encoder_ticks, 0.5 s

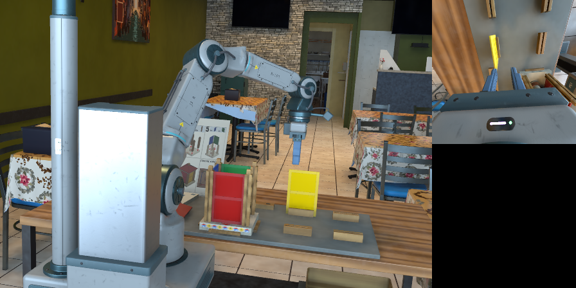R joints 6 37 -42 79 24 74 42, 543 -303 198, -1 0 -100, -100 2 1, 30. Torso joints 491. Base. Camera -994 -339 504, 97 18 -17, 20 -98 5
2117,2468,1571,2946,2327,2887,2528,30,491,0,0,2048

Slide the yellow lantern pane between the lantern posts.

2173,2536,1594,2840,2355,2917,2526,30,491,0,0,2048
